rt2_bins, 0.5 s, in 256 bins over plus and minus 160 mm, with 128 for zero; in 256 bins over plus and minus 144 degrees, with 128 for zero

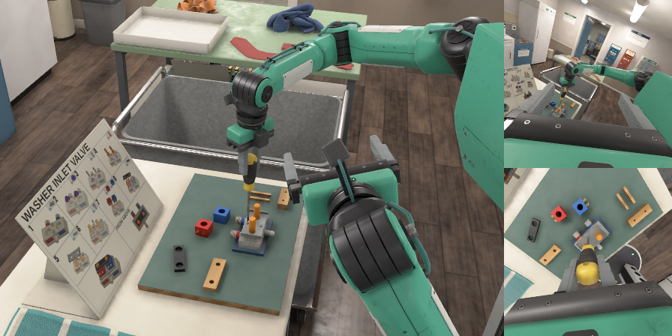R 515 -371 238, -1 0 -100, -85 -53 0, 31. L 519 123 595, -14 -99 -7, -97 12 21, 110. Base. Camera 786 742 1028, -20 -80 -57, -98 22 4

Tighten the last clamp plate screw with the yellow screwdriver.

0 128 128 128 128 128 181 205 128 128 128 128 128 128 0 128 128 128
